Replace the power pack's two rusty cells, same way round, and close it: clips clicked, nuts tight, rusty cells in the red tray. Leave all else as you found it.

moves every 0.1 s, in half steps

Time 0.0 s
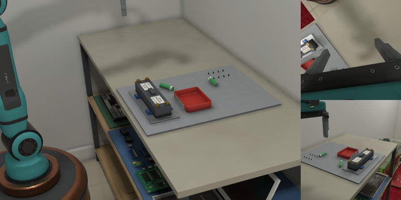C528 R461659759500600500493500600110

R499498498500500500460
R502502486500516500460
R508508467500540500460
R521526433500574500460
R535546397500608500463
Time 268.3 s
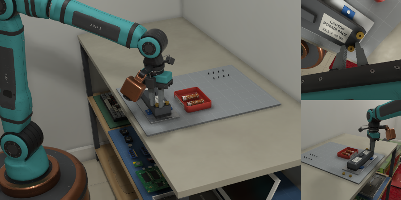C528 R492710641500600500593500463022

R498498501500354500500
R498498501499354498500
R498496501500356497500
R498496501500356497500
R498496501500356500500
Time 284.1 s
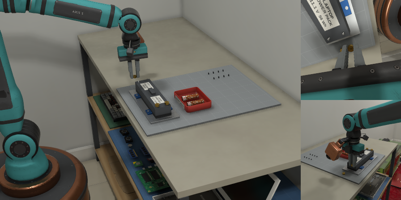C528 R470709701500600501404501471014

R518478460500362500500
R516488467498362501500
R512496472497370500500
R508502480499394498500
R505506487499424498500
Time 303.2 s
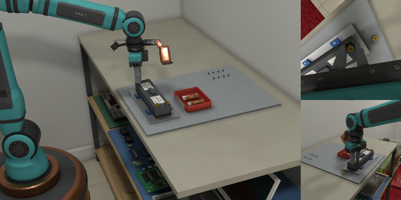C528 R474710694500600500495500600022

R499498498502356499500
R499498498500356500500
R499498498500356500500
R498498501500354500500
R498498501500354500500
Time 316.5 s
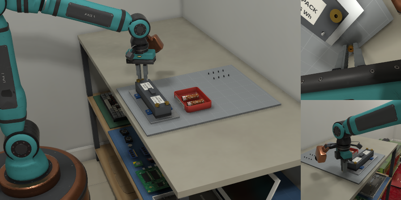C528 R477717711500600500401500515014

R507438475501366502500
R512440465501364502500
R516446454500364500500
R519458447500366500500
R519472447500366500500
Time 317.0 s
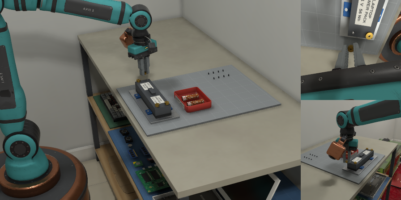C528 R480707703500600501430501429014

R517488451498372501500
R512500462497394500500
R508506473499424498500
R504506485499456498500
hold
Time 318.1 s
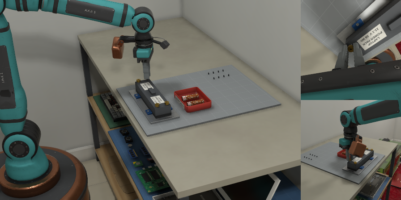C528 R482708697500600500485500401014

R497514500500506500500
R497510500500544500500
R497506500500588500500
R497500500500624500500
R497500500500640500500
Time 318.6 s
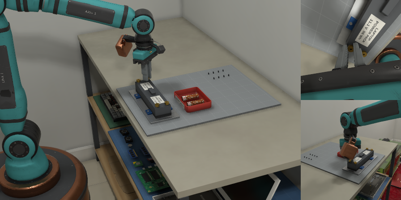C528 R482710697500600500451500413014

R497500500500644500500
R497500500500644500500
R497500500500644500500
R498500501500646500500
R498500501500646500500
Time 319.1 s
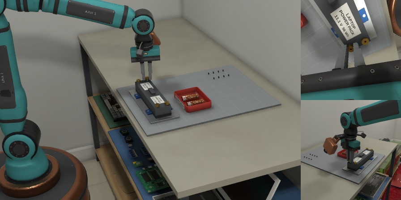C528 R482710696500600500400500506014

R498500501500646500500
R498500501500646500500
R498500501500646500500
R498500501500646500500
R500500500500644500500
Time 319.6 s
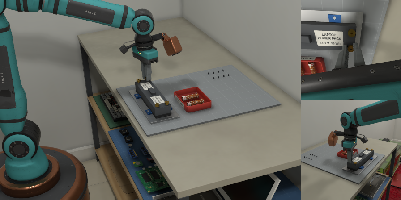C528 R482710697500600500452500588014

R500500500500644500500
R500500500500644500500
R500500500500646500500
R500500500500646500500
R500500500498646501500
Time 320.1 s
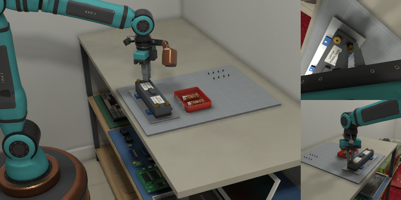C528 R482710697500600501549499587014

R500500500498646501500
R500500500498644501500
R499500498500644500500
R499500498500644500500
R499500498500646500500
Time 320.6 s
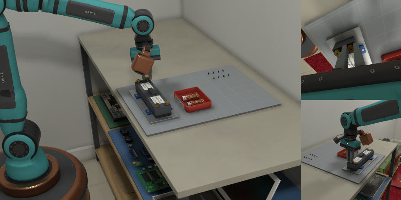C528 R482710697500600500600500505014

R499500498498646501500
R499500498498646501500
R499500498500646500500
R497500500500646500500
R497500500500624500500
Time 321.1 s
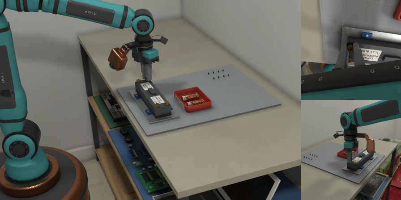C528 R482710697501600500556500417014

R497500500501582502500
hold
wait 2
R497500500500500500500
hold
hold
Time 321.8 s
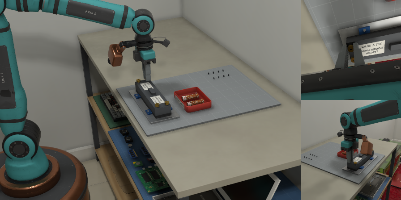C528 R482710697500600500533500406014

R497500500500454500510
R497498500500410500508
R497496500500372500500
R497496500500358500500
R497496500500354500500
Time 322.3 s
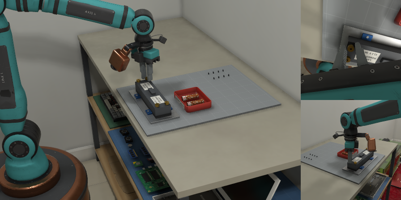C528 R482710697500600500579500438022

R498498501500354500500
R500498500500354500500
R500498500499356498500
R497498500499356498500
R497498500499356498500
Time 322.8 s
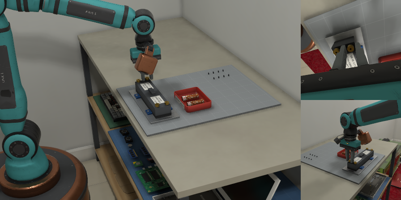C528 R482710697500600500594500534022

R497498500500354500500
R499498498500354500500
R497498500502354499500
R497498500502356499500
R498498501502356499500
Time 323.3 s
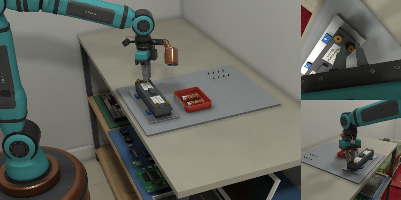C528 R482710697500600500530500595022

R500498500500354500500
R500498500500354500500
R497498500500354500500
R497496500500354500500
R497496500500356500500
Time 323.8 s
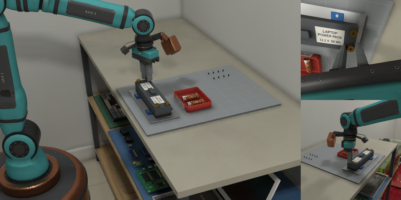C528 R482710697500600500435500576022

R499498498500356500500
R500498500501356502500
R500498500501354502500
R498498501501354502500
R497498500500354500500
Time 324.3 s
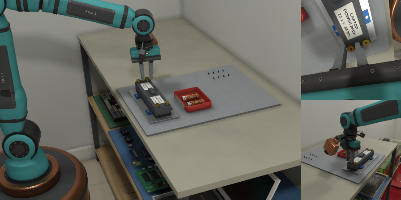C528 R482710697500600500403500475022

R497498500500354500500
R497498500500354500500
R500498500500356500500
R500498500500396500478
R498498501500482500500
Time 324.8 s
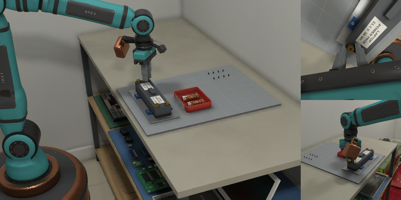C528 R482710697501600500467500406015

R497498500500566500500
R497498500500622500500
R497498500500644500500
R497498500500650500500
R497498500500650500500
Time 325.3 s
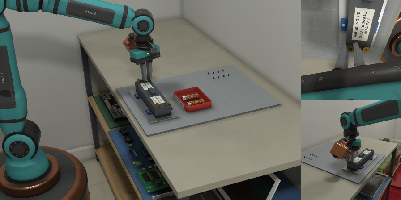C528 R482710697500600500415500448014

R497498500500650500500
R497498500500650500500
R497498500500650500500
R497498500500648500500
R497498500500648500500
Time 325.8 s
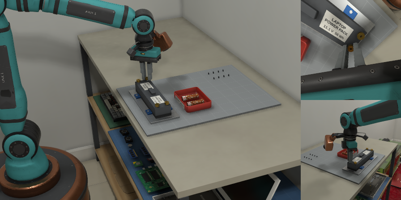C528 R482710697500600500408500538014

R497498500500648500500
R497498500499650498500
R497498500499650498500
R497498500499650498500
R497498500500650500500
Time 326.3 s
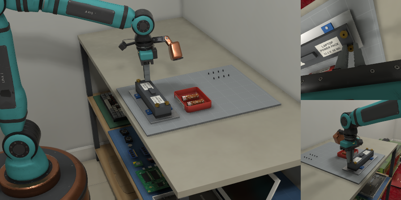C528 R482710697500600500486500599014

R497498500500650500500
R497498500500650500500
R497498500498648501500
R497498500501648502500
R497498500501650502500
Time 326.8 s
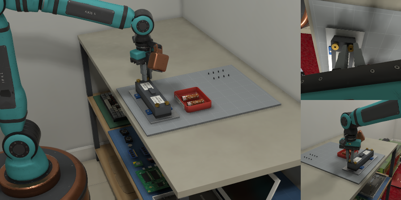C528 R482710697501600500578499562014

R497498500501650502500
R497498500500650503500
R497498500500650503500
R497498500501650502500
R497498500500650500500
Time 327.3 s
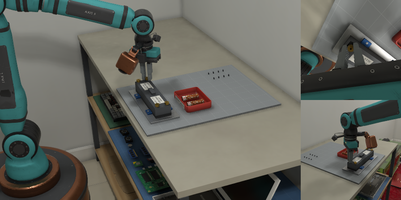C528 R482710697501600500593500463014

R497498500500648500500
R497498500501628502500
R497498500501584502500
R497498500501542502500
hold
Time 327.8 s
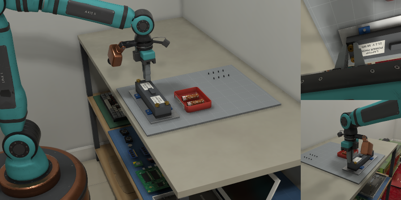C528 R482710697500600500531500405014

hold
hold
R497498500500454500510
R498498501500408500508
R498498501500372500500
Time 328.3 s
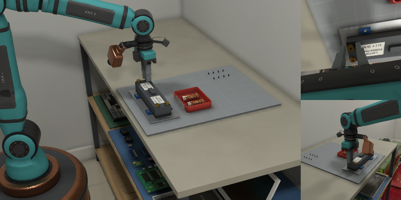C528 R482710697500600500546500411023

R500498500500358500500
R499498498500356500500
R497498500500354500500
R497498500500354500500
R498498501499354498500
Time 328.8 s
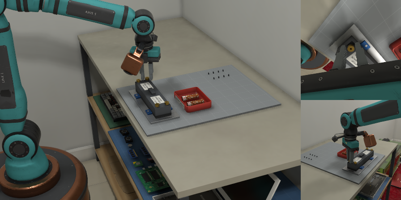C528 R482710697500600500600500491022

R498498501499356498500
R498498501499356498500
R497498500500356500500
R499498498500354500500
R499498498502354499500
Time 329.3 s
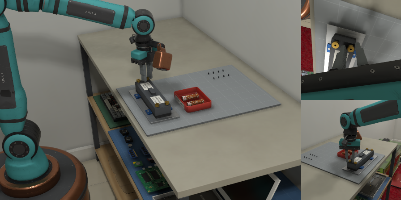C528 R482710697500600500568500573022

R499496498502354499500
R497496500502354499500
R497498500500356500500
R498498501500356500500
R498498501500356500500
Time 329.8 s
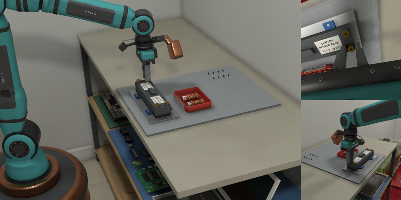C528 R482710697500600500464500593022

R498498501502354499500
R499498498502354499500
R499498498500354500500
R499498498500354500500
R498498501500354500500
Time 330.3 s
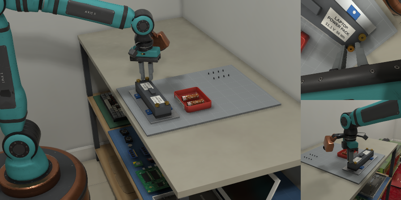C528 R482710697501600500402501519022

R498498501501356502500
R497498500500356500500
R499498498500356500500
R499498498500354500500
R498498501500354500500
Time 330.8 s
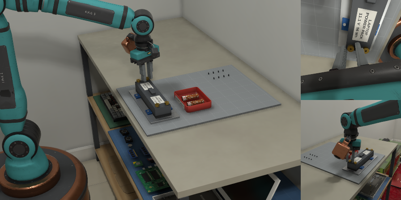C528 R482710697501600500425501434022

R498498501498396501478
R498498501498480501500
R497498500498564501500
R497498500500618500500
R497498500500640500500
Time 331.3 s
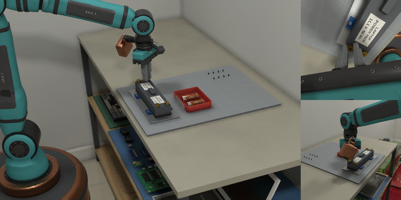C528 R482710697500600500441500419014

R497498500500644500500
R497498500500646500500
R497498500500646500500
R497498500500646500500
R497498500500646500500
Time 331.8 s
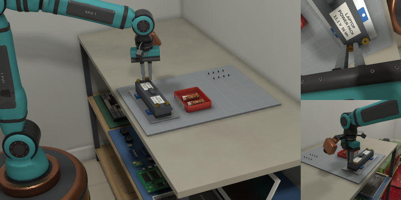C528 R482710697500600500400500508014

R497498500500644500500
R497498500500644500500
R497498500500644500500
R497498500500646500500
R497498500500646500500
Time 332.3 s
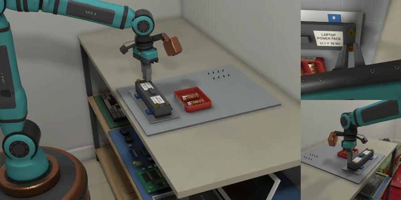C528 R482710697500600500453500588014

R497498500500646500500
R497498500500646500500
R497498500500646500500
R497498500500646500500
R497498500500644500500
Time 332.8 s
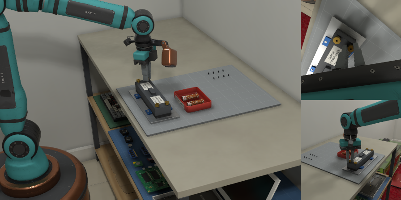C528 R482710697501600500551500586014

R497498500501644502500
R497498500501644502500
R497498500501646502500
R498498501500646500500
R498498501500646500500
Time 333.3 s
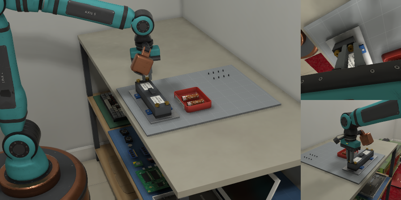C528 R482710697501600500600499503014

R498498501500646500500
R498498501501646502500
R498498501501646502500
R498498501500642500500
R498498501500608500500
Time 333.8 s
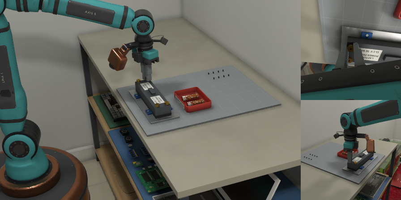C528 R482710697500600500555500417014

R498498501500564500500
hold
hold
hold
hold
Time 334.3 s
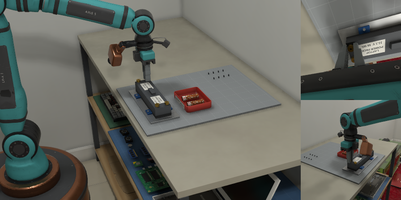C528 R482710697500600500530500404014

R497498500500454500510
R497498500500410500508
R497498500500372500500
R500498500500360500500
R500498500500356500500
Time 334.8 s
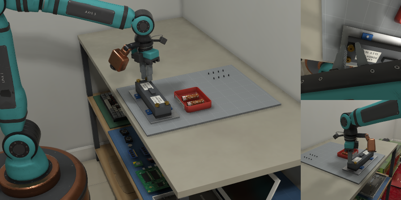C528 R482710697500600500576500435022

R498498501500354500500
R497496500500354500500
R497496500500354500500
R497496500500354500500
R498498501502354499500
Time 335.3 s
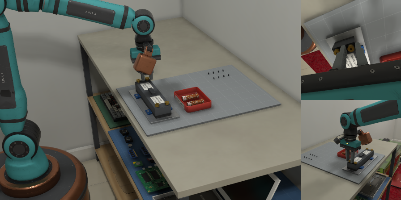C528 R482710697500600500595500531022

R498498501502356499500
R497498500502356499500
R499498498499356498500
R499498498499354498500
R500498500502354499500
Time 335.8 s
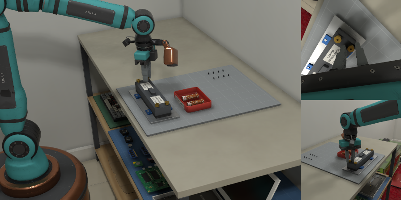C528 R482710697500600500524500597022

R497498500502354499500
R497498500502354499500
R497498500500354500500
R498498501500356500500
R500498500500356500500
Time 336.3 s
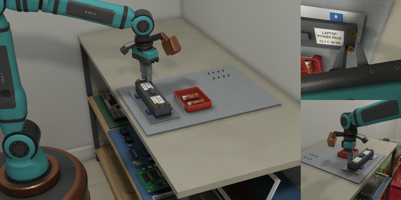C528 R482710697500600500430500572022

R499498498500356500500
R499498498500354500500
R497498500500354500500
R498498501501354502500
R498498501501356502500
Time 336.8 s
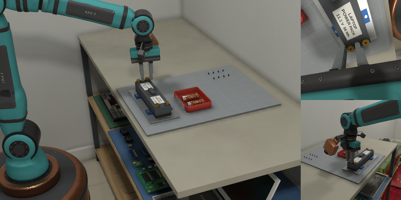C528 R482710697501600500402500479022

R500498500500356500500
R499498498500356500500
R497498500500354500500
R497498500500394500478
R498498501500480500500
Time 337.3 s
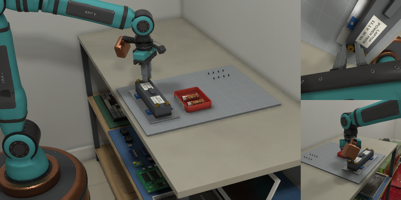C528 R482710697500600500463501407014

R497498500500564500500
R497498500500620500500
R497498500500638500500
R497498500500644500500
R497498500500644500500
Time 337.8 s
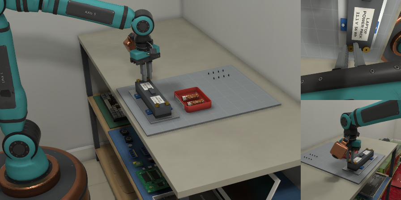C528 R482710697500600500414501449014

R497498500500646500500
R497498500500646500500
R497498500500646500500
R497498500500646500500
R497498500500644500500
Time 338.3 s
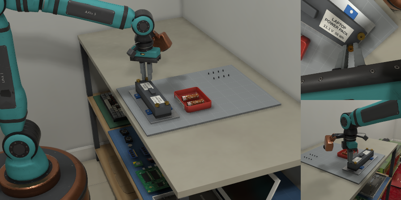C528 R482710697500600500411500546014

R497498500500644500500
R497498500500644500500
R497498500500646500500
R497498500500646500500
R497498500500646500500
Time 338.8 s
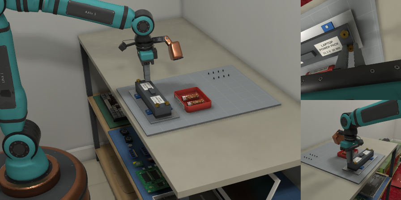C528 R482710697500600500492500600014

R497498500500646500500
R497498500500646500500
R497498500500646500500
R497498500500644500500
R497498500501644502500
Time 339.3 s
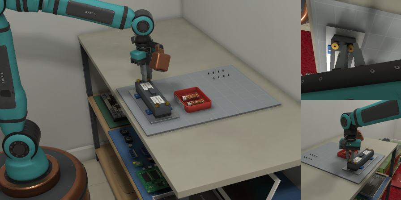C528 R482710697501600500574499567014

R497498500501644502500
R498498501501646502500
R498498501500646500500
R498498501500646500500
R498498501500646500500
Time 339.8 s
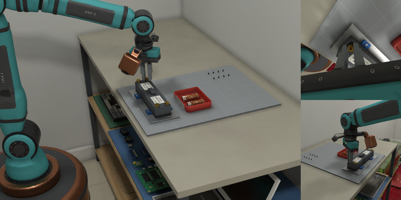C528 R482710697501600500593499463014

R498498501501646502500
R498498501501642502500
R498498501501608502500
R498498501501564502500
hold
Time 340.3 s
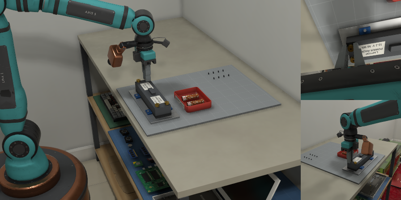C528 R482710697500600500533500406014

R498498501502508499500
hold
hold
hold
R498498501500454500510
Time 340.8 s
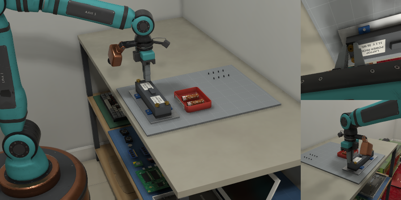C528 R482710697500600500530500405014

R500498500500408500508
R499498498500370500500
R499498498500358500500
R497498500500354500500
R498498501500352500500
